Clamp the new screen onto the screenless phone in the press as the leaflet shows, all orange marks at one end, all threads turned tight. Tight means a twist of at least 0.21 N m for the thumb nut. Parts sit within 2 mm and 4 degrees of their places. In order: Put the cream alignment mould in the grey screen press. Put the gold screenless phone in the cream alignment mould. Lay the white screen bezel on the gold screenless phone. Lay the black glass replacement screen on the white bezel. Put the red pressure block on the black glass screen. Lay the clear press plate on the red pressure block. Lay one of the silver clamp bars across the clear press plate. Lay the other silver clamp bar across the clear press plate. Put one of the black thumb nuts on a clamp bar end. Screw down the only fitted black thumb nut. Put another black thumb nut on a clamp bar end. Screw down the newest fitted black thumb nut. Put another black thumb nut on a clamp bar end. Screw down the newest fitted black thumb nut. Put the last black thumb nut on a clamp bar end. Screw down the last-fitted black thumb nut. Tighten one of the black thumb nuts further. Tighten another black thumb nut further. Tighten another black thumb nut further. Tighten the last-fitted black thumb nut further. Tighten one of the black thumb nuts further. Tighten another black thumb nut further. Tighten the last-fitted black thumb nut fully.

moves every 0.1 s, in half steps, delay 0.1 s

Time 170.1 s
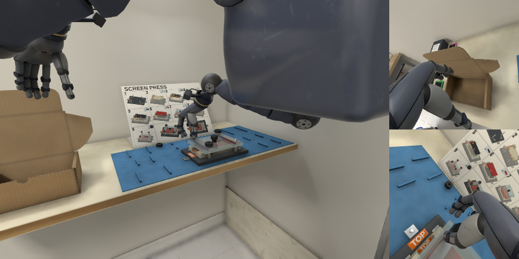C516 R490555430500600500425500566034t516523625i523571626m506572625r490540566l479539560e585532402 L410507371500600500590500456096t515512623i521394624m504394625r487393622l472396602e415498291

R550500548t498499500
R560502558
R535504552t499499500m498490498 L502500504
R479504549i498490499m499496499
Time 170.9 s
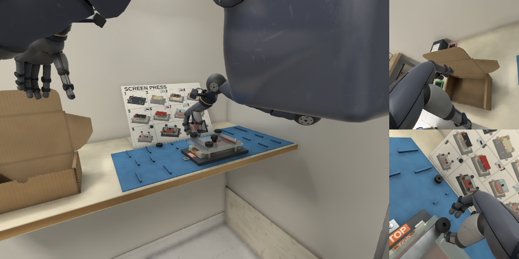C516 R492555441501600500425501567037t509519624i523571625m506571625r490540566l479539560e584529406 L410507371500600500590500456096t515512623i521394624m504394625r487393622l472396602e415498292

R473498458t508506500 L503498499
R509500441t508509499
R539502461t503504499
R544500513t500501500
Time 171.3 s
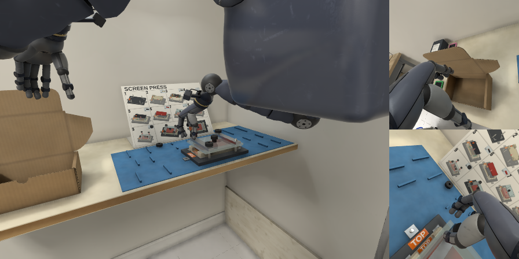C516 R490555430500600500425500566034t516522624i523572625m506572625r490540566l479539560e586532402 L410507371500600500590500456096t515512623i521394624m504394625r487393622l472396602e415498292

R548500547t498499500
R559504559m499495499
R535504552t499499500m499490498
R479502549i498491499m500496499 L504498501
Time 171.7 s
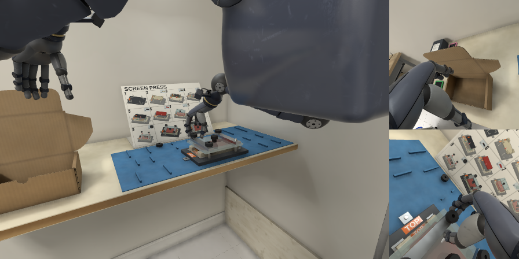C516 R499555439500600500425500566038t515522624i525578626m506573625r490540566l479539560e593530405 L410507371500600500590500456096t515512623i521394624m504394625r487393622l472396602e415498292

R447498525m500499500 L503498499
R455500481i500499500m500501500 L496502499
R465500462
R460498463 L501498498
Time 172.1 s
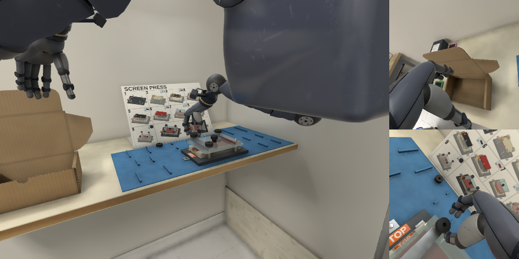C516 R492555441501600500425501567038t509518624i523571625m506571625r490540566l479539560e584529405 L410507371500600500590500456096t515512623i521394624m504394625r487393622l472396602e415498292

R473498458t508506500
R510500442t508510500e518514484
R540502459t503505500
R544500513t499501500
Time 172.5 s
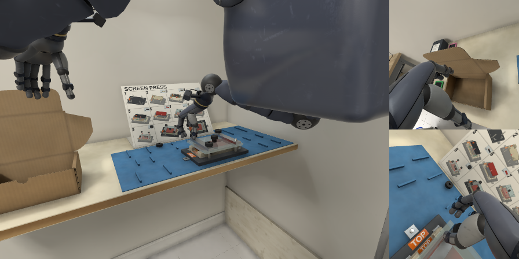C516 R490555430500600500425500566034t517522624i523571625m506571625r490540566l479539560e586532402 L410507371500600500590500456096t515512623i521394624m504394625r487393622l472396602e415498292

R545500548t498499500
R559502559
R535504552m498491499
R481504550i498491499
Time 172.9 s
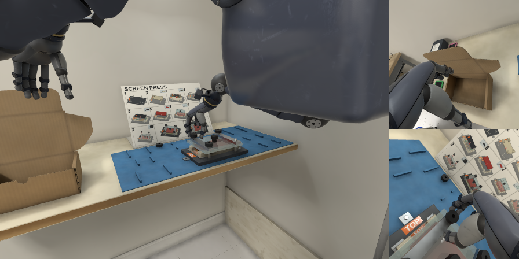C516 R499555439500600500425500566038t515522624i525578626m506573625r490540566l479539560e593529405 L410507371500600500590500456096t515512623i521394624m504394625r487393622l472396602e415498292

R447498525m500499500
R455498481m500501500
R465500462i500501500
R460498463i500501500
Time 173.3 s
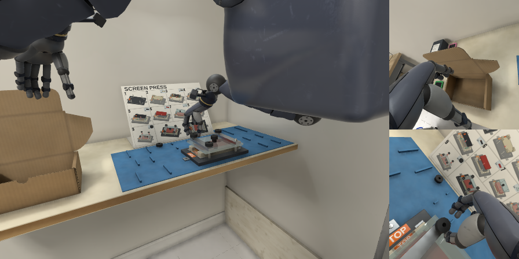C516 R492555441501600500425501567037t509519624i524571625m506571625r490540566l479539560e584529406 L410507371500600500590500456096t515512623i521394624m504394625r487393622l472396602e415498292

R473498458t508506500
R509500441t508510500
R538502458t503504500
R544500513t500501500
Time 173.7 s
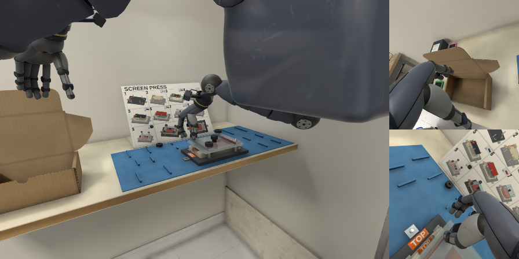C516 R490555430500600500425500566034t516523624i524572625m506572625r490540566l479539560e586532402 L410507371500600500590500456096t515512623i521394624m504394625r487393622l472396602e415498292

R548500550t498499500
R559502559e551482520
R536504536m499491498
R482502505i498490499 L504498501
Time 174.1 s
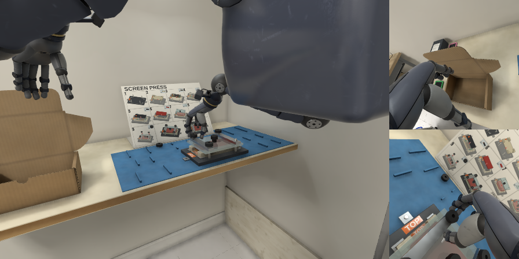C516 R499555438500600500425500566039t515522624i525579626m506573626r490540566l479539560e593529405 L410507371500600500590500456096t515512623i521394624m504394625r487393622l472396602e415498292

R454500486i499491499m500499500
R466500486m500501500 L496500495
Ri500495499
R499498502i500501500
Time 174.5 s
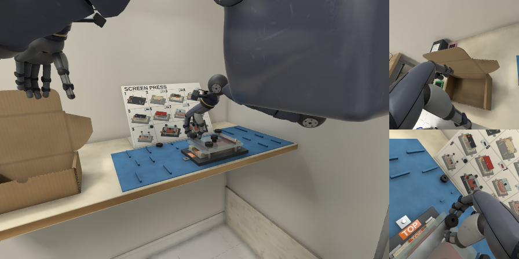C516 R493555437500600500425500567033t515522624i523569625m506572625r490540566l479539560e587530405 L410507371500600500590500456096t515512623i521394624m504394625r487393622l472396602e415498292

Ri500503500
R491500499i500503501 L502500501
R468500493
R474500475
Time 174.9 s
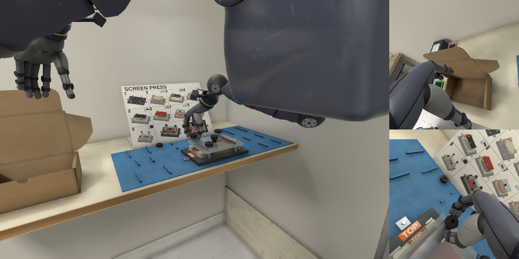C516 R492555437500600500425500567035t515522624i523572625m506572625r490540566l479539560e584530405 L411506371500600500590500456096t515512623i521394624m504394625r487393622l472396602e415498291

R503500449
R529500464
R538500516
R542500548
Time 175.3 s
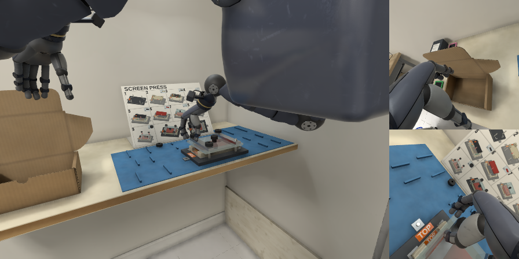C516 R493555430500600500425500566036t515522624i523572626m507574625r490540566l479539560e588531402 L411507370500600500590500456096t515512623i521394624m504394625r487393622l472396602e415498291

R556502560m498495499
R535504552m498490498
R482502551i498491499 L506496502
R449498526m500499500
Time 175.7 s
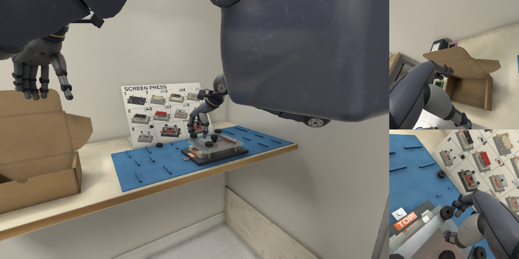C516 R499556441500600500425500566035t515522624i524573626m506571625r490540566l479539560e590529406 L411507371500600500590500456096t515512623i521394624m504394625r487393622l472396602e415498292

R454500483i500499500m501501501 L497502498
R464500461
R460498463t504502500i500501500m500501500
R474498456t510505500
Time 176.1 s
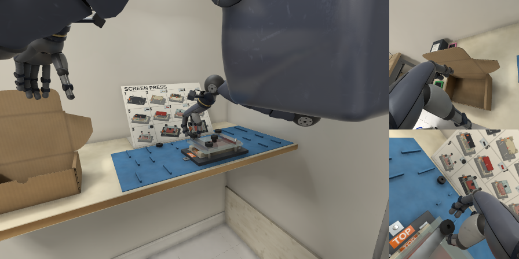C516 R490556439501600500425501567041t505516624i524571626m507572626r490540566l479539560e583529405 L411507371500600500590500456096t515512623i521394624m504394625r487393622l472396602e415498292

R506496434t516509501e517516482
R533500455500500500500t509508500 L492502497
R543500512t501502500 L498500499
R548500550t497499500
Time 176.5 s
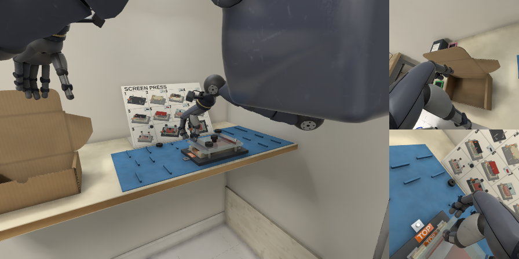C516 R492555430500600500425500566034t518523625i524572626m506573625r490540566l479539560e588531403 L410507370500600500590500456096t515512623i521394624m504394625r487393622l472396602e415498291

R559502562
R538504540m498490498 L505500506
R489504509i497491499m499494499
R456500487500502500500i499492499m500499500
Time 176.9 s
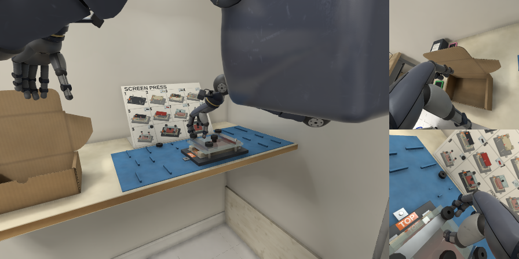C516 R499556439500600500425500566037t515522625i524576626m506571625r490540566l479539560e591530405 L411507371500600500590500456096t515512623i521394624m504394625r487393622l472396602e415498292

R467498488i499494499
R486498495i500496499 L493500496
Rt503501500i500501500m500501500 L499498497
Rt505502499
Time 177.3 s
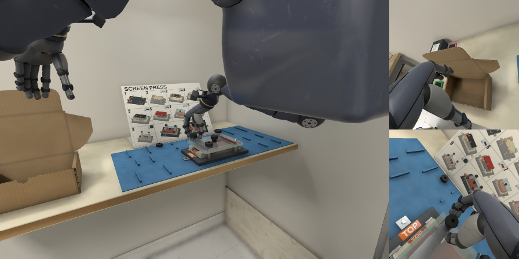C516 R494556437500600500425500567036t511520625i523569625m506571625r490540566l479539560e587530405 L410507371500600500590500456096t515512623i521394624m504394625r487393622l472396602e415498292

R492484502t505499499i500506500m500504500
R478458504t505498500i500505500
R454454517t501497500
R425474532t499499500
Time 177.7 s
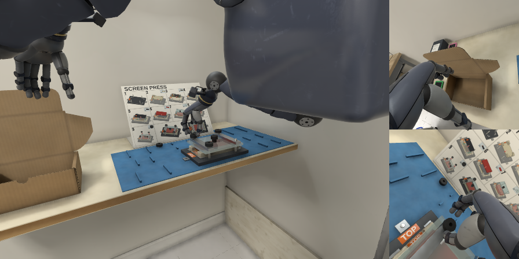C516 R490550438500600500425500566041t517519624i523575625m506575625r490540566l479539560e581527407 L411506371500600500590500456096t515512623i521394624m504394625r487393622l472396602e415498291

R405492540
R398498540
R399508538
R403524536e412450501
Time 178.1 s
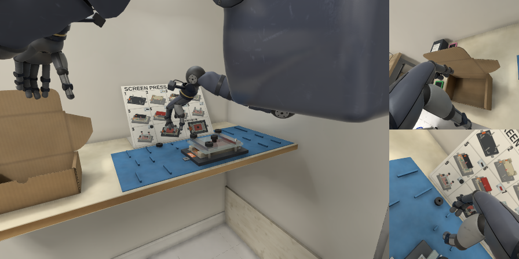C516 R469548446500600499425501566042t516518624i523575625m506575625r490540566l479539560e560519409 L411506371500600500590500456096t515512623i521394624m504394625r487393622l472396602e415498292

R424544530e433452506
R455562520e462466506
R480556511e485482504
R495528504
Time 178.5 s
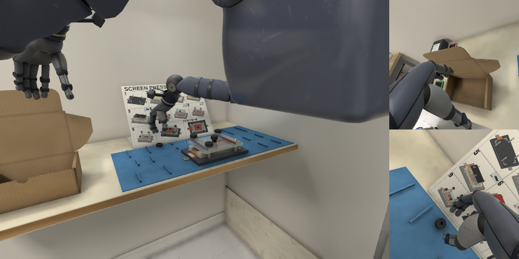C516 R455559451501600499425501566042t515518624i523576625m506575625r490540566l479539560e549510410 L410507371500600500590500456096t515512623i521394624m504394625r487393622l472396602e415498291

hold
hold
L500500500
R502514501
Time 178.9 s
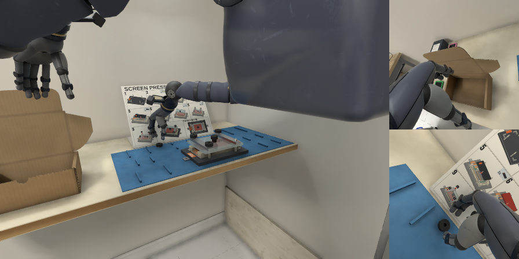C516 R455560452500600500425500566042t515518624i523576625m506575625r490540566l479539560e550511410 L411506371500600500590500456096t515512623i521394624m504394625r487393622l472396602e415498291

R502534501e502500501
R501542498e499494504
R502536501e498492506
R500524500e499494504
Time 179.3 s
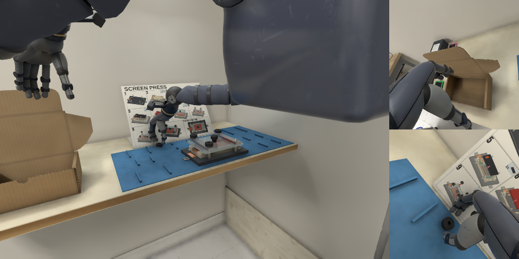C516 R455567452500600500425500566042t515518624i523576625m506575625r490540566l479539560e549510411 L411506371500600500590500456096t515512623i521394624m504394625r487393622l472396602e415498292

R500510500
R502502501
hold
hold
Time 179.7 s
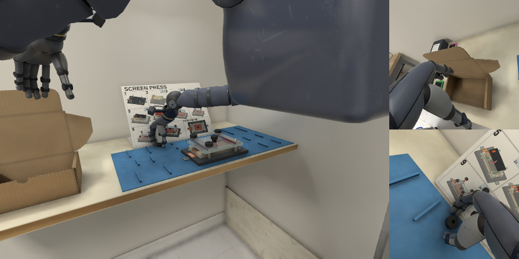C516 R455570452500600500425500566042t515518624i523576625m506575625r490540566l479539560e549510411 L411506371500600500590500456096t515512623i521394624m504394625r487393622l472396602e415498292

Rt500504500i500496500m500495500
R500498500
Rt500504500i500496500m500495500e501492506
Rt499503500i500496500m500495500
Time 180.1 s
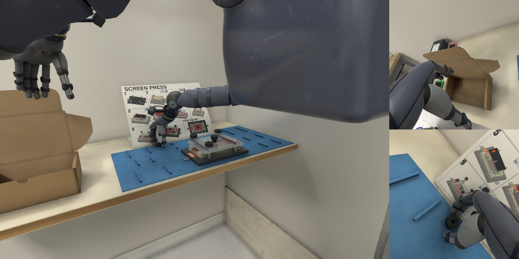C516 R455569452500600500425500566034t516522624i523572625m506571625r490540566l479539560e549509412 L411506371500600500590500456096t515512623i521394624m504394625r487393622l472396602e415498292

Rt499503500i500496500m500495500
Ri500496500m500495500
Rt500503500i500496500m500495500
Rt500503500i500496500m500495500
